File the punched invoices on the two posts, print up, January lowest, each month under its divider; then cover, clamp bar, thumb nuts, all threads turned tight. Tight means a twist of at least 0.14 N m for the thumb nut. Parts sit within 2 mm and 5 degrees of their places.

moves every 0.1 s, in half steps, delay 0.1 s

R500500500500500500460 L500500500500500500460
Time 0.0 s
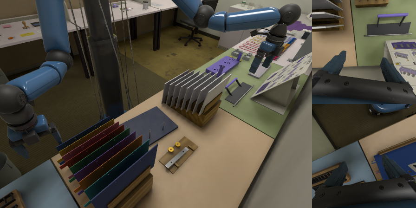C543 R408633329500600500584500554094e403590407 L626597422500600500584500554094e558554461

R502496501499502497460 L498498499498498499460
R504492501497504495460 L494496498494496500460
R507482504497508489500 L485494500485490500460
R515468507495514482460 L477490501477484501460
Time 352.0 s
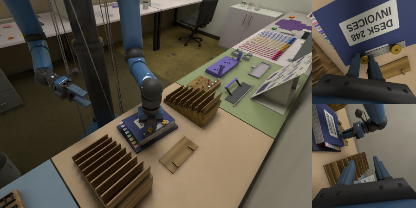C543 R438611371588510454503401485050e346591465 L501646363500600500600500503023e477597439

L499500502500606500500
L499500502501608498500
L499500502501608498500
L501500503500608500500
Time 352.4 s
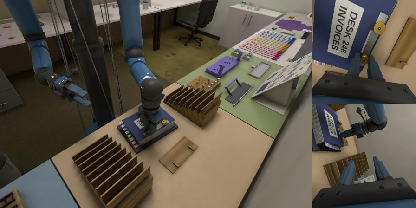C543 R438611371588510454503401485050e346591465 L501646363500600500570500429023e477597439

L501500503500608500500
L502500501500608500500
L502500501500608500500
L502500501498608499500
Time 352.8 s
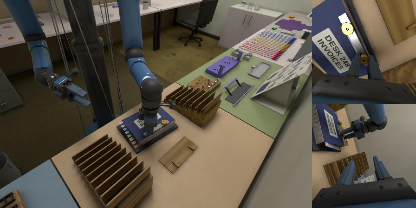C543 R438611371588510454503401485050e346591465 L501646363499600500496500400023e477597439

L502500501498608499500
L500500500498608499500
L500500500498582499500
L500500500500540500500
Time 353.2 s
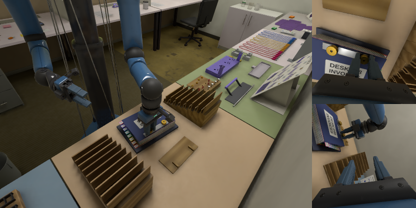C543 R438611371588510454503401485050e346591465 L501646363500600500424500435023e477597439

hold
hold
L500500500500500500510
L500500500500500500507
hold
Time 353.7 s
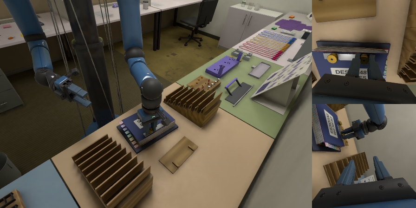C543 R438611371588510454503401485050e346591465 L501646363500600500413500450023e477597439

hold
L500500500500492500500
L500498500500454500500
L500498500500414500500
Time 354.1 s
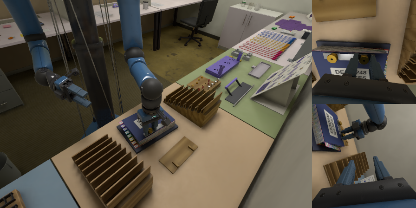C543 R438611371588510454503401485050e346591465 L501646363500600500415500448030e477597439

L500500500500396500500
L500500500500392500500
L500500500500392500500
L500500500500392500500
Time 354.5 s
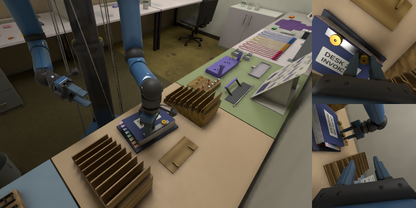C543 R438611371588510454503401485050e346591465 L501646363500600500471500404030e477597439

L500500500500392500500
L500498500500392500500
L500498500500392500500
L500500500500392500500
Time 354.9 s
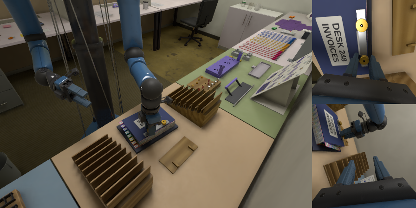C543 R438611371588510454503401485050e346591465 L501646363500600500551500414030e477597439

L500500500499392502500
L500500500499392502500
L500500500500394500500
L500500500500394500500
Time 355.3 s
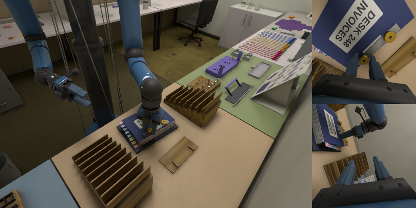C543 R438611371588510454503401485050e346591465 L501646363500600500598500479030e477597439

L500498500500392500500
L499498502499392502500
L500500500499392502500
L500500500500392500500
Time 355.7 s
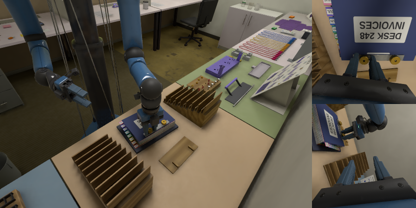C543 R438611371588510454503401485050e346591465 L501646363500600500582500557030e477597439

L500498500500392500500
L500500500500392500500
L500500500499392502500
L500500500499394502500
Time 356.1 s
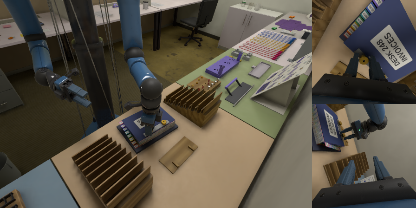C543 R438611371588510454503401485050e346591465 L501646363500600500514500599030e477597439

L499500502500392500500
L500500500500392500500
L500498500500392500500
L500498500500392500500
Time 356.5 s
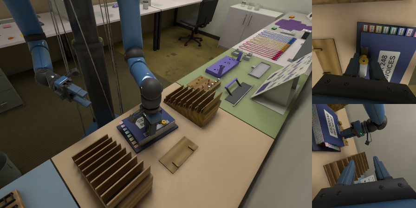C543 R438611371588510454503401485050e346591465 L501646363500600500437500578030e477597439

L500500500500394500500
L500500500500400500500
L500500500500438500500
L500500500500478500500
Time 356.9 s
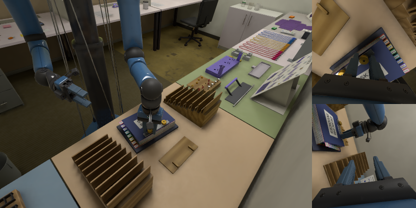C543 R438611371588510454503401485050e346591465 L501646363500600500400500509030e477597439

hold
L499500502500500500470
hold
L500498500
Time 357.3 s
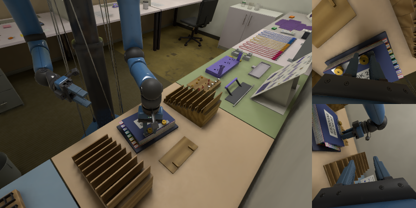C543 R438611371588510454503401485050e346591465 L501646363500600500400500499030e477597439

hold
hold
hold
L500498500500508500500
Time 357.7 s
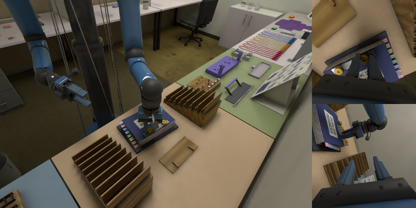C543 R438611371588510454503401485050e346591465 L501646363500600500400500499023e477597439

L500498500500546500500
L500498500500586500500
L500498500500604500500
L498498499500608500500
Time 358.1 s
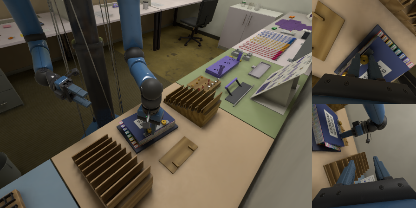C543 R438611371588510454503401485050e346591465 L501646363500600500409500542023e477597439

L498498499500608500500
L498498499500608500500
L498498499500608500500
L498498499500608500500
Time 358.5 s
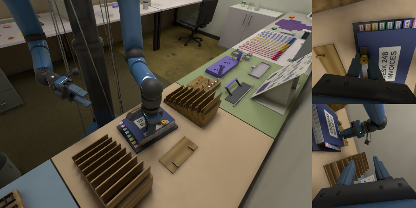C543 R438611371588510454503401485050e346591465 L501646363500600500469500595023e477597439

L497498501500608500500
L497498501500608500500
L497498501500608500500
L497498501500608500500
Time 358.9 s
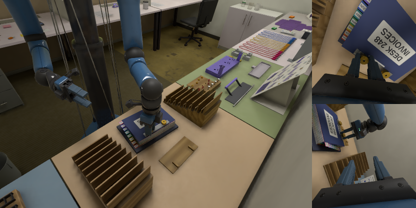C543 R438611370588510454503401485050e346591465 L501646363500600500549500587023e477597439

L497498501500608500500
L499498502500608500500
L499498502500608500500
L499498502500608500500
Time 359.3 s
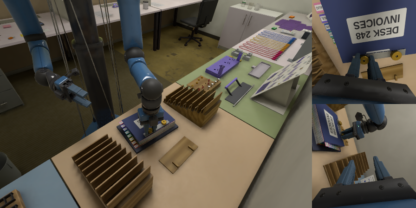C543 R438611370588510454503401485050e346591465 L501646363500600500597500523023e477597439

L499498502500608500500
L499498502500608500500
L499498502500608500500
L499498502498608499500
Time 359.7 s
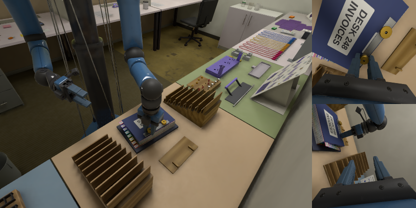C543 R438611370588510454503401485050e346591465 L501646363500600500583500444023e477597439

L499498502498608499500
L501498503501608498500
L501498503501608498500
L502498501500608500500
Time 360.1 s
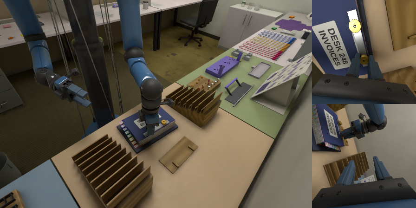C543 R438611370588510454503401485050e346591465 L501646363500600500516500401023e477597439

L502498501500608500500
L502498501498608499500
L502498501498606499500
L500498500498600499500
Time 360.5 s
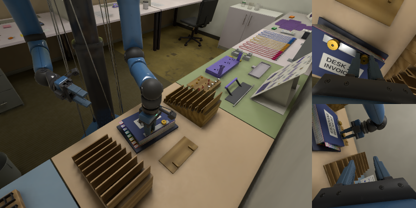C543 R438611371588510454503401485050e346591465 L501646363499600500438500421023e477597439

L500498500498562499500
L500498500500522500500
hold
hold
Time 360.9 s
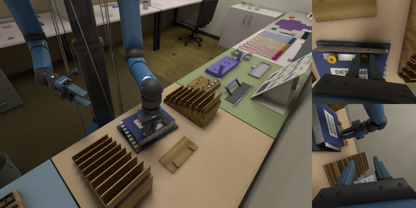C543 R438611371588510454503401485050e346591465 L501646363500600500414500450023e477597439

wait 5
L500496500500500500510
L500496500500500500507
hold
hold
hold
hold
L500502500500476500500
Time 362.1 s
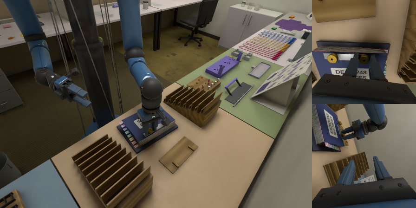C543 R438611371588510454503401485050e346591465 L501646363500600500414500450030e477597439

L500502500500434500500
L500500500500404500500
L499498502500396500500
L499500502500394500500
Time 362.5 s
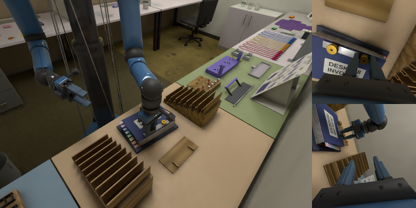C543 R438611371588510454503401485050e346591465 L501646363500600500443500418030e477597439

L500500500500394500500
L500500500500394500500
L500500500500394500500
L500500500500394500500
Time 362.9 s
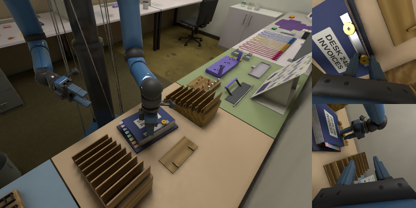C543 R438611371588510454503401485050e346591465 L501646363500600500520500402030e477597439

L500498500500396500500
L500498500499396502500
L500498500499394502500
L500500500500394500500
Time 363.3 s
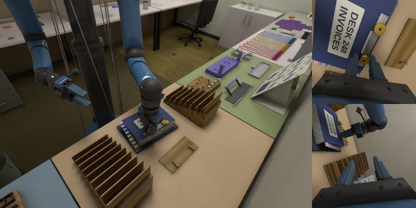C543 R438611371588510454503401485050e346591465 L501646363500600500584500446030e477597439

L500500500500394500500
L500500500500394500500
L500500500499396502500
L500500500499396502500
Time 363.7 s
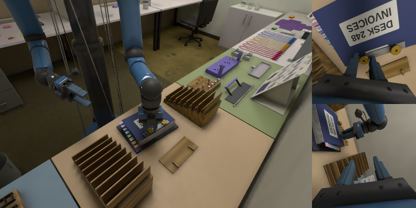C543 R438611371588510454503401485050e346591465 L501646363501600500597500524030e477597439

L499498502500394500500
L500498500500394500500
L500500500500394500500
L500500500499394502500
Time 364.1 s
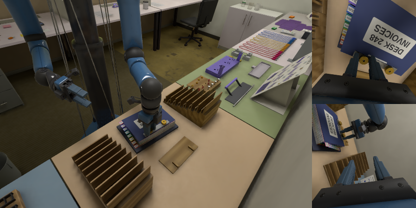C543 R438611371588510454503401485050e346591465 L501646363500600500550500586030e477597439

L498500499499396502500
L500500500500396500500
L500500500500394500500
L499498502500394500500
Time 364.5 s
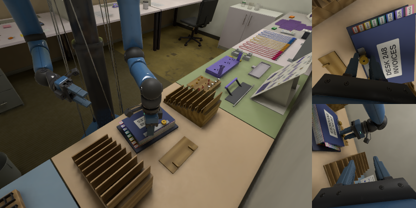C543 R438611371588510454503401485050e346591465 L501646363500600500473500596030e477597439

L499498502500394500500
L500500500500418500500
L500500500500462500500
hold
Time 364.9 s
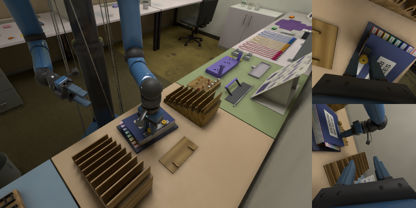C543 R438611371588510454503401485050e346591465 L501646363500600500415500553030e477597439

L500500500
L500500500500500500470
hold
hold
hold
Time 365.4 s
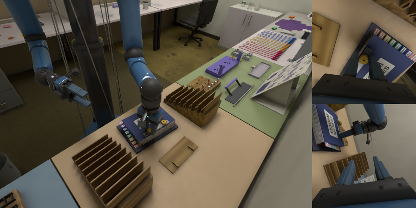C543 R438611371588510454503401485050e346591465 L501646363500600500413500549030e477597439

hold
hold
L498500499500524500500
L498500499500568500500
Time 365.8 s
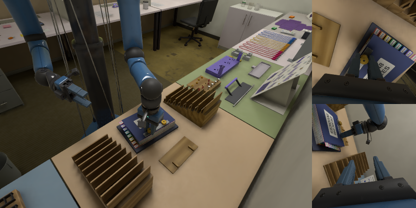C543 R438611371588510454503401485050e346591465 L501646363500600500414500551023e477597439

L500500500500598500500
L499500502500606500500
L497500501500606500500
L497500501500606500500
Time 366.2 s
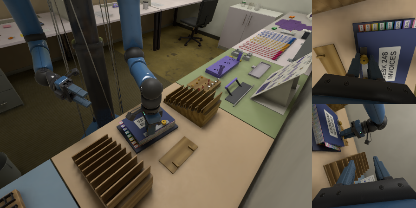C543 R438611371588510454503401485050e346591465 L501646363500600500469500595023e477597439

L497500501500606500500
L497500501500606500500
L497500501500606500500
L497500501500606500500
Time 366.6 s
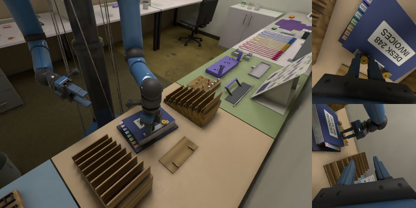C543 R438611371588510454503401485050e346591465 L501646363500600500548500588023e477597439

L499500502500606500500
L499500502501606498500
L499500502501606498500
L497500501500606500500
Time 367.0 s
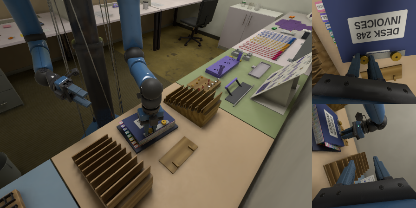C543 R438611371588510454503401485050e346591465 L501646363500600500597500526023e477597439

L499500502500608500500
L499500502500608500500
L499500502501606498500
L499500502501606498500
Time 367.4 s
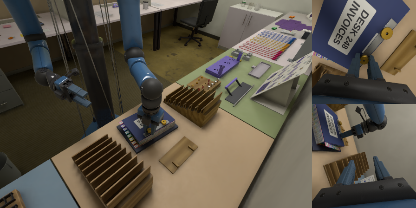C543 R438611371588510454503401485050e346591465 L501646363500600500585500448023e477597439

L499500502500606500500
L499500502500606500500
L499500502501606498500
L499500502500606500500
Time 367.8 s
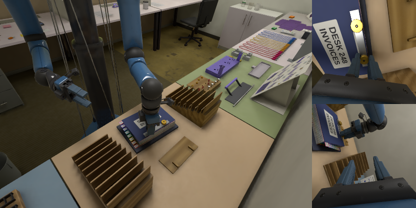C543 R438611371588510454503401485050e346591465 L501646363500600500521500402023e477597439

L499500502500606500500
L499500502500606500500
L499500502500608500500
L500500500500608500500
